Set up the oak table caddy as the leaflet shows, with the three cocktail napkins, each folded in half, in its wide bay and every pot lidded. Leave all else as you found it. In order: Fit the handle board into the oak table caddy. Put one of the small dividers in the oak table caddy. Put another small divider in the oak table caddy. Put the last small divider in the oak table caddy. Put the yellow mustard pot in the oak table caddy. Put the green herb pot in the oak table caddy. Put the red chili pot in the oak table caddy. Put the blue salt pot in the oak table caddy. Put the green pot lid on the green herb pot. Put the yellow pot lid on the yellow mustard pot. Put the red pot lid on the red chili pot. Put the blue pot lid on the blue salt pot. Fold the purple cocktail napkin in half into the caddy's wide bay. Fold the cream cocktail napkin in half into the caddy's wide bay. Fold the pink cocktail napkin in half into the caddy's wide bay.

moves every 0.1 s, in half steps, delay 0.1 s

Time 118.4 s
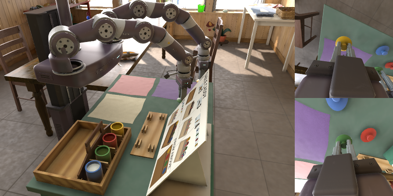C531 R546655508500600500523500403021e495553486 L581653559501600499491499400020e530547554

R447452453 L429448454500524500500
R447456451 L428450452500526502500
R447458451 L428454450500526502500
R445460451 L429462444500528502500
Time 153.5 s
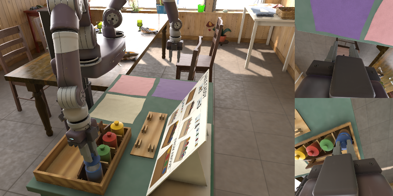C531 R455639384511599495459500409021e443524427 L544634584500600500403500525039e514514580

R498508502
R498508502
R498508502
R498508500
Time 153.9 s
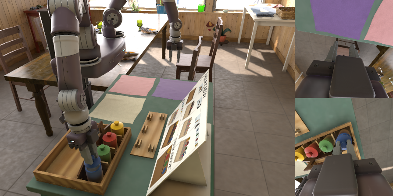C531 R455641384511599495459500409021e443525426 L544634584500600500403500525039e514514580

R498508500
R498510502
R498510502
R498510502e498514502 Le502500500
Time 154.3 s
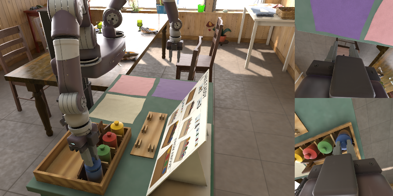C531 R455643384511599495459500409021e443527425 L544634584500600500403500525039e514514580

R498508502
R498508502
R500508502
R498508502
